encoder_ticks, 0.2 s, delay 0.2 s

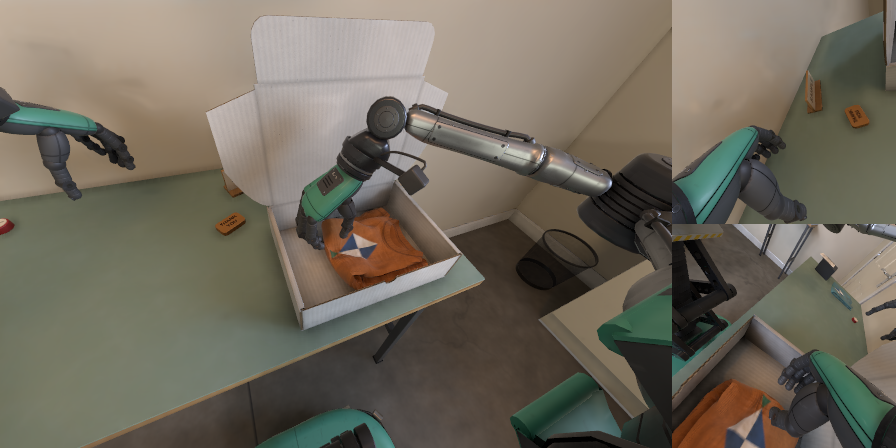R joints 87 63 -74 118 103 -74 -39, 427 -154 80, 0 -16 -99, -1 99 -16, 32, tips 15 23 124, 21 70 125, 4 70 125, -13 71 122, -28 72 109. L joints 87 47 -60 85 79 -72 -5, 633 199 142, -1 4 -100, -79 61 3, 81, tips 15 1 125, 21 -94 126, 4 -95 125, -13 -95 122, -27 -92 108. Torso joints 179. Base. Head -22 36. Camera 170 -33 422, 61 -30 -73, -37 -93 8
3041,2768,1209,3386,3217,1209,1604,32,15,23,124,21,70,125,4,70,125,-13,71,122,-28,72,109,3038,2583,1361,3018,2946,1227,1994,81,15,1,125,21,-94,126,4,-95,125,-13,-95,122,-27,-92,108,179,0,0,2048,1797,2459

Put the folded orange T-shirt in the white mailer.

3079,2790,1211,3391,3264,1198,1595,33,15,23,124,21,71,125,4,70,125,-12,71,122,-28,73,109,3018,2549,1360,3053,2951,1241,1992,82,15,2,125,21,-95,125,4,-95,125,-13,-96,121,-28,-97,106,179,0,0,2048,1797,2459
